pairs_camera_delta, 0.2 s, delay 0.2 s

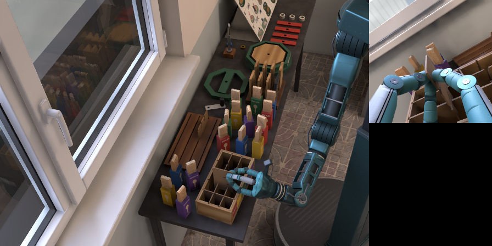R 165 190 1682, -90 -25 35, 29 25 92, 1, tips 0 -8 151, 10 6 153, -6 4 152. Base. Camera 1527, -9 -68 -73

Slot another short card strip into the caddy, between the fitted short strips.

position x=-1 y=+0 z=+0 grip=+27 thumb thumb_x=+0 thumb_y=-14 thumb_z=+2 index index_x=+10 index_y=+6 index_z=+0 middle middle_x=-13 middle_y=+7 middle_z=+1 | base forward=+0 left=+0 turn_left=+0.0
